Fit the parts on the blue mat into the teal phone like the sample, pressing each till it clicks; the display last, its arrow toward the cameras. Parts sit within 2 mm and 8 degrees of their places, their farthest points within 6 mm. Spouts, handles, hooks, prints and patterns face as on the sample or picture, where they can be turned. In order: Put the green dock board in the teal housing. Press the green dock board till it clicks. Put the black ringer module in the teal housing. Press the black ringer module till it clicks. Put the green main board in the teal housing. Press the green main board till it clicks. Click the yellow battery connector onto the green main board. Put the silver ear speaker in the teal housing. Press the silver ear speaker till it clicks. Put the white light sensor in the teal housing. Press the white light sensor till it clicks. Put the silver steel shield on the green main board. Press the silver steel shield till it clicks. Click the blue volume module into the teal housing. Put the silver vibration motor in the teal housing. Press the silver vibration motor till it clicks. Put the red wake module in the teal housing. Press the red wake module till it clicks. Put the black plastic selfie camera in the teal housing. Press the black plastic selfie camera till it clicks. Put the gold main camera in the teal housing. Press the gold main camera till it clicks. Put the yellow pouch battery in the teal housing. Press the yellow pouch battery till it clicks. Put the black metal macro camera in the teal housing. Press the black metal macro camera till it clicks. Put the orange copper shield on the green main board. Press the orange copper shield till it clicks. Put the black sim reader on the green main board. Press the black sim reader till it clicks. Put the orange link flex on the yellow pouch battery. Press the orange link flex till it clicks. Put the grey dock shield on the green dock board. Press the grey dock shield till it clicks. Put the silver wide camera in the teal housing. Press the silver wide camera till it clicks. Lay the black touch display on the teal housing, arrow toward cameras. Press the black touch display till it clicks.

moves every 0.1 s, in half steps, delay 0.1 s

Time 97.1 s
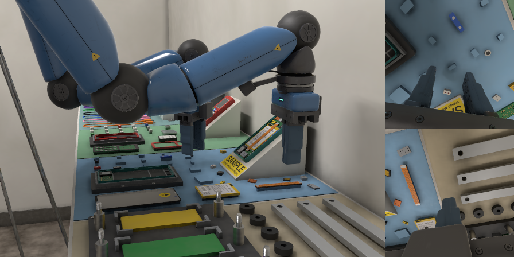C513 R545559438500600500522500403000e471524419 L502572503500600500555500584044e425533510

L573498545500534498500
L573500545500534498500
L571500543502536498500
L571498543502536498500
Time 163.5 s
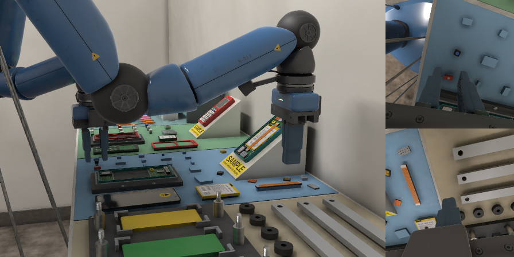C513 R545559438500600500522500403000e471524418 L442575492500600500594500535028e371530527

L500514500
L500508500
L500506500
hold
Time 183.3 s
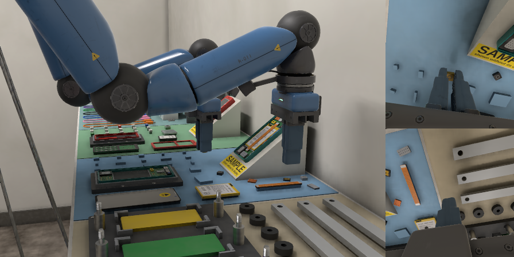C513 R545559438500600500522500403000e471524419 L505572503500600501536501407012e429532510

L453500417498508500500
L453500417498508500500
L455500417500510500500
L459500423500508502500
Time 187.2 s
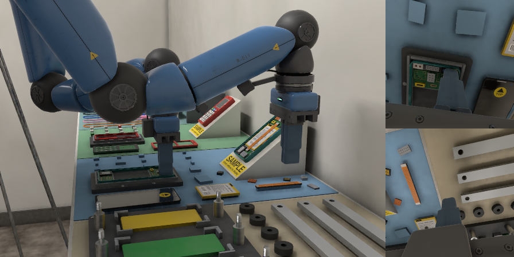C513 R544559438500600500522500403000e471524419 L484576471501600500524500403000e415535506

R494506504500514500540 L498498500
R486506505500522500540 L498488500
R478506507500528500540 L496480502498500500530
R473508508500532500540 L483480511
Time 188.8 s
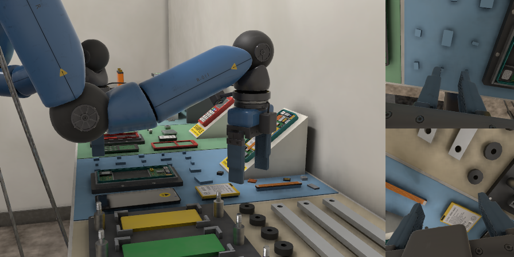C513 R526568445500600500438500422089e454531417 L440572499500600499523499403030e365527524

R473512508500536502500 L462500522
R475512508500534500500 L481500511
R475512508500534500500
R475510508500536500500
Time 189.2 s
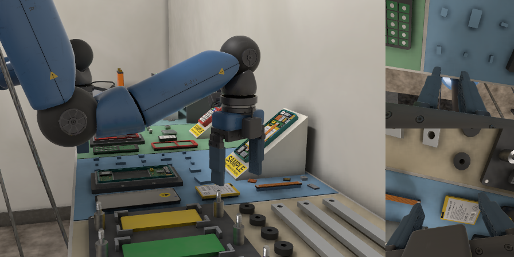C513 R520570447500600500419500441089e449533416 L431572505500600499524499403030e353521523

R475510508500534500500
R476510506500532500500
R478506507500528500500
R484506505500522500500
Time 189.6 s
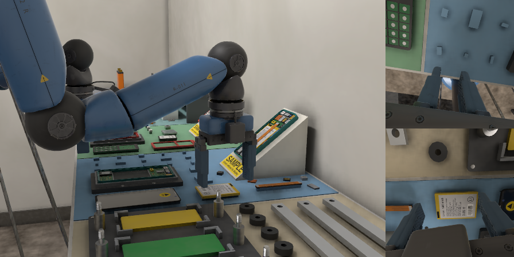C513 R515573449500600500407500464089e445534415 L431572505500600500524500403030e354521523

R490506503500514500500
R494504502500508500500
hold
R500500500
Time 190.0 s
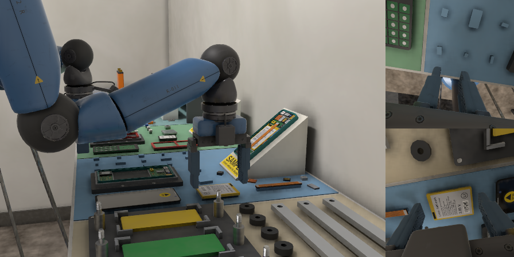C513 R512574449500600500403500476089e443534415 L431572505500600500524500403030e354521523

hold
R500500500
R500510500502498500500
R500518500
R500518500
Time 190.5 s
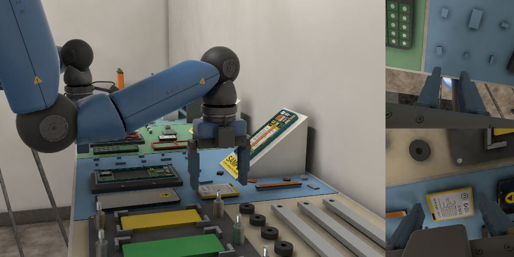C513 R512575449500600500403500475089e442535415 L431572505500600500524500403030e354521523

R500514500
R500510500
hold
R500502500
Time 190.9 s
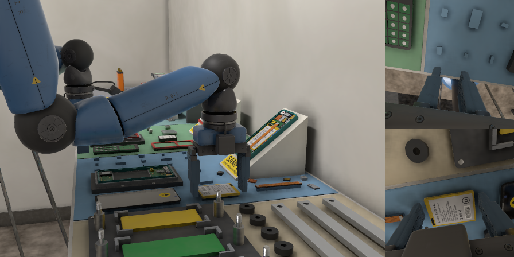C513 R512578450500600501403500475089e442535414 L431572505500600500524500403030e354521523

R500500500500500500484
hold
hold
hold
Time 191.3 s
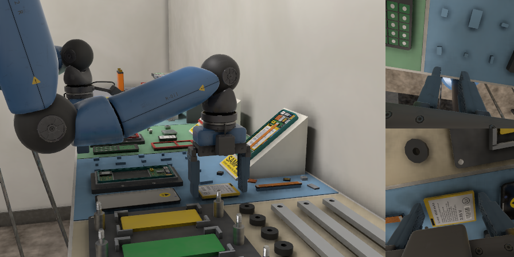C513 R512578450500600501403500475088e442535414 L431572505500600500524500403030e354521523

hold
hold
R500498500
R500490500500500500494
R496480502
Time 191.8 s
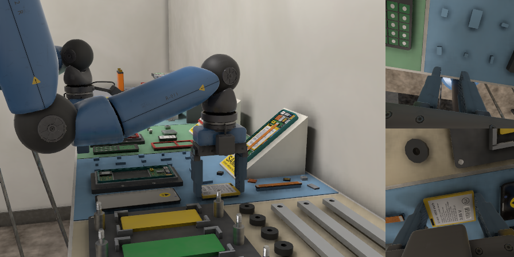C513 R512578450500600501403500475077e442535414 L431572505500600500524500403030e354521523

R484474507
R465474516
R442482526
R424490533
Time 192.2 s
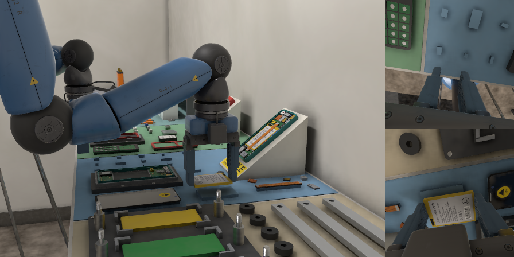C513 R507573452500600500403501475077e440535414 L431572505500600500524500403030e354521523

R411496538
R407500542500500502500
R405500542
R405500542
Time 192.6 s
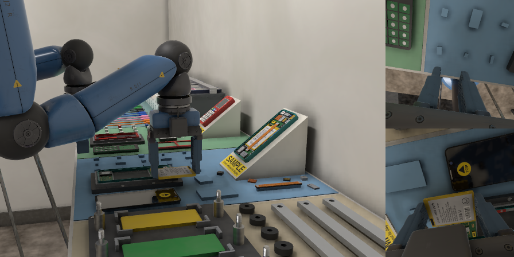C513 R488572461500600500403500475077e431536411 L431572505500600500524500403030e354521523

R411502538
R422502535
R442504528
R461506519
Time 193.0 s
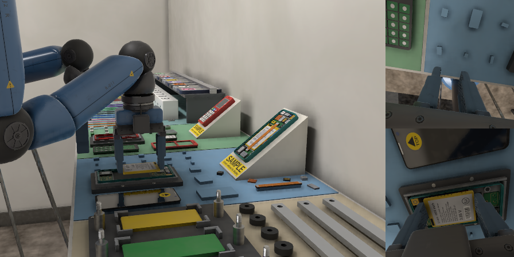C513 R469572469500600500403500475077e426536406 L431572505500600500524500403030e354521523

R481504509
hold
R500500500500502500500
hold
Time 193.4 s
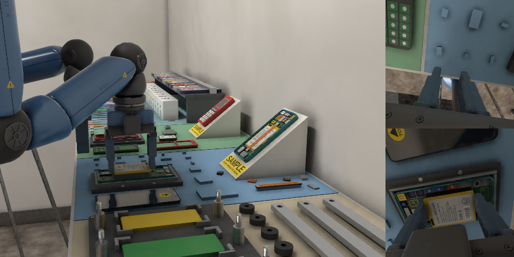C513 R466573471500600500403500475077e426536406 L431572505500600500524500403030e354521523

hold
R500502500
R500508500
R500512500
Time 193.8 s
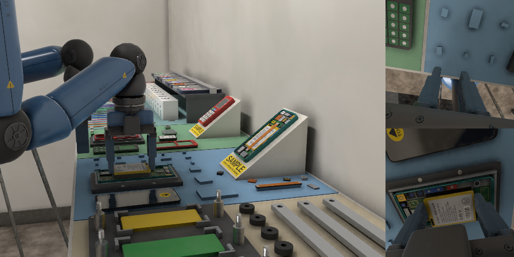C513 R466574471500600500403500476077e426536405 L431572505500600500524500403030e354521523

R500514500
R500512500
R498508500500500500510
R500502500500500500505
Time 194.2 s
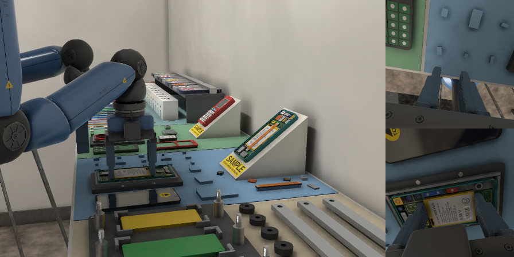C513 R466576471500600500403500476077e425536405 L431572505500600500524500403030e354521523

R500500500
hold
hold
hold
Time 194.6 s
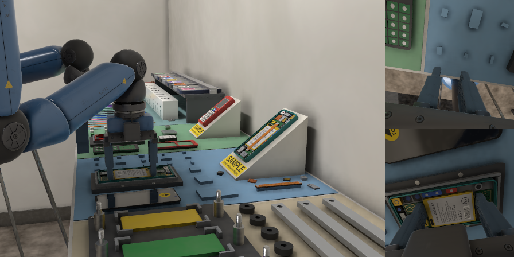C513 R466577471500600500403500476082e425536405 L431572505500600500524500403030e354521523

R500498500
R500492500
R500486500500500500462
R497490508
R495496516
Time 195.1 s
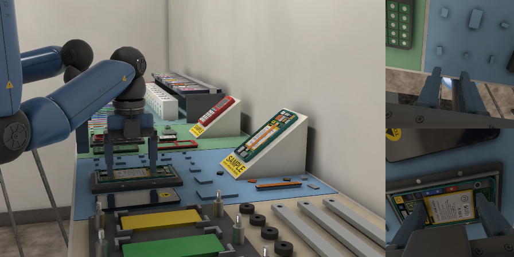C513 R466575471500600500403500476082e425536405 L431572505500600500524500403030e354521523

R497500514
hold
R500504500
R500508498
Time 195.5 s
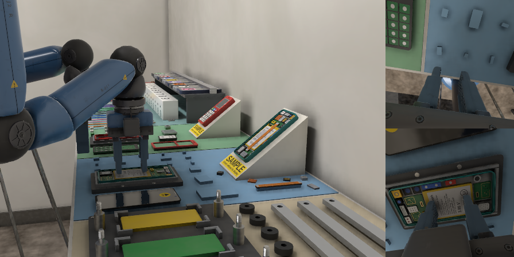C513 R465575473500600500403500476044e426536407 L431572505500600500524500403030e354521523

R500514498
R500518500
R500524500
R498532500
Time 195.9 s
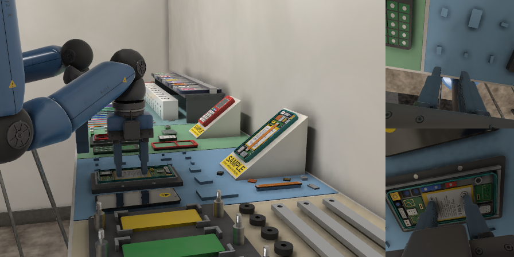C513 R465576473500600500403500476044e426536406 L431572505500600500523500403030e354521523

hold
hold
hold
hold
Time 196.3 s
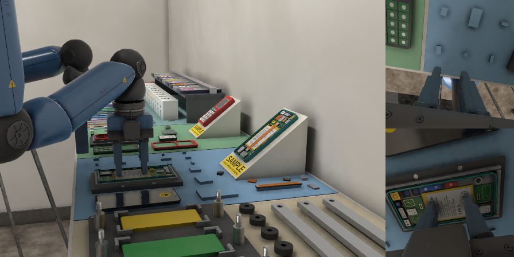C513 R465576473500600500403500476044e426536407 L431572504500600500523500403030e354521523

R500516500
R500500500
R498490500
R500480502502498500481
R512478503502492500500
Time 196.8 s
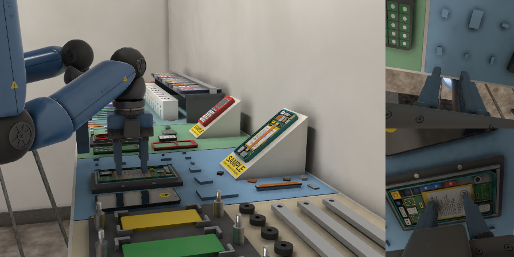C513 R465575473500600500403500476044e426537407 L431572505500600500524500403030e354522523

R526482506500486500500
R539490511498478500500
R553498514500472500500
R563500516500468500500
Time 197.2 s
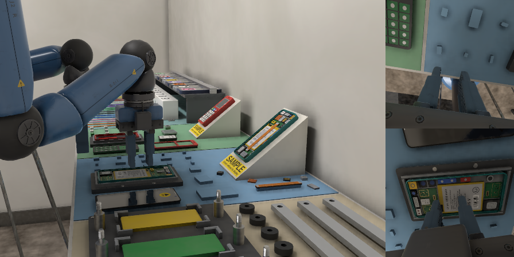C513 R472572475500600500407500463025e429536411 L431572505500600500524500403030e354521523

R567500516500464500500
R567500516500464498500
R565500516500464498500
R565498516500464500500
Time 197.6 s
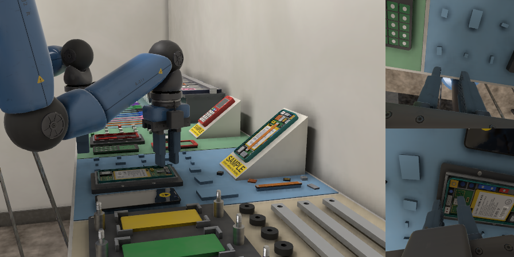C513 R486572478500600500420500440025e436535418 L431572505500600500524500403030e354521523

R567498518500464500500
R567500518500464498500
R565500516500464498500
R561502514500466500500
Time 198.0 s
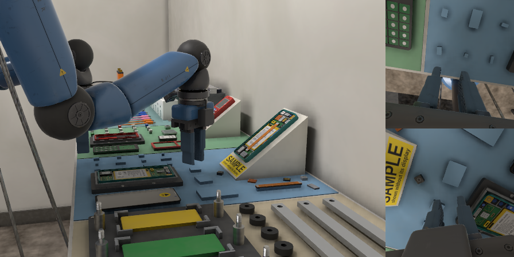C513 R501572482500600500439500420025e445532426 L431572505500600500524500403030e354521523

R553504514500470500500
R539506511500478500500
R528506508500486498500
R514504503
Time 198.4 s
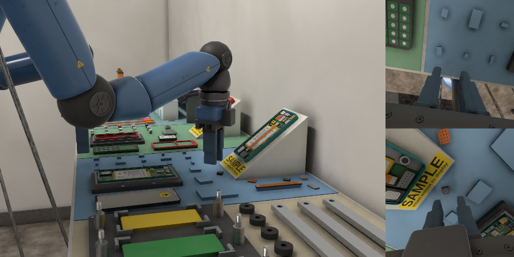C513 R512573484499600500457499410025e453529431 L431572505500600500524500403030e354521523

R504500500502498500500
hold
hold
R498514500
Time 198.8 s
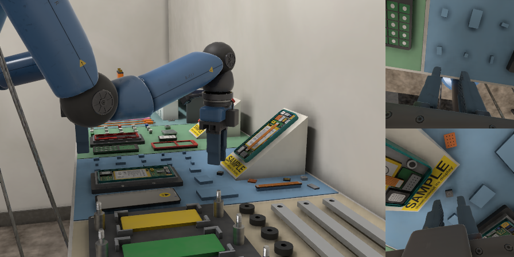C513 R513573485499600500458500409025e455528432 L431572505500600500524500403030e354521523

R498526500
R498526500498502500500
R500518500
R500512500
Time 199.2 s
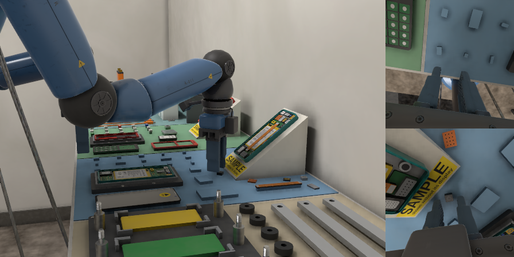C513 R513578485499600500458499409025e454528432 L431572505500600500524500403030e354521523

hold
R500502500
R500500500502500500475
hold
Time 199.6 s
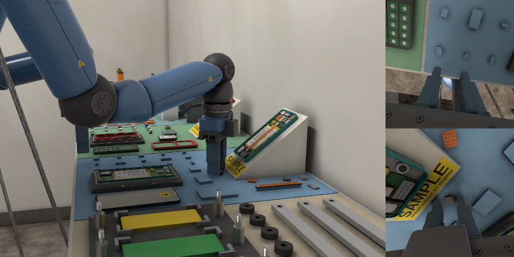C513 R513579485500600500458500409025e454528432 L431572505500600500524500403030e354521523

R500500498
hold
hold
hold
